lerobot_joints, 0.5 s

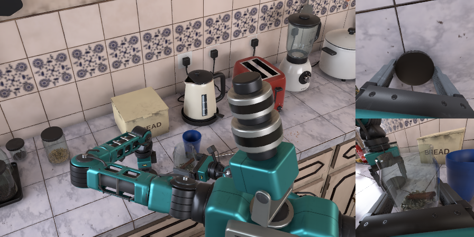R joints 48 -17 -77 58 -90 12 -48, 410 355 58, 17 97 -17, 98 -18 -1, 90. L joints 60 91 -77 104 -93 73 129, 343 485 14, 0 0 -100, 90 44 0, 85. Torso joints 231. Camera -541 2 1060, 74 28 -61, 33 -94 -4
{"right_j1.pos": 47.7, "right_j2.pos": -16.9, "right_j3.pos": -76.7, "right_j4.pos": 58.0, "right_j5.pos": -89.8, "right_j6.pos": 12.1, "right_j7.pos": -48.3, "right_grip.pos": 95, "left_j1.pos": 59.8, "left_j2.pos": 91.3, "left_j3.pos": -76.5, "left_j4.pos": 103.7, "left_j5.pos": -93.4, "left_j6.pos": 73.4, "left_j7.pos": 129.4, "left_grip.pos": 90, "t1.pos": 230.6}

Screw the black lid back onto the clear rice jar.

{"right_j1.pos": 47.8, "right_j2.pos": -16.8, "right_j3.pos": -76.8, "right_j4.pos": 58.1, "right_j5.pos": -90.0, "right_j6.pos": 12.0, "right_j7.pos": -48.1, "right_grip.pos": 85, "left_j1.pos": 62.3, "left_j2.pos": 92.7, "left_j3.pos": -72.9, "left_j4.pos": 105.4, "left_j5.pos": -91.6, "left_j6.pos": 79.1, "left_j7.pos": 129.4, "left_grip.pos": 80, "t1.pos": 230.7}
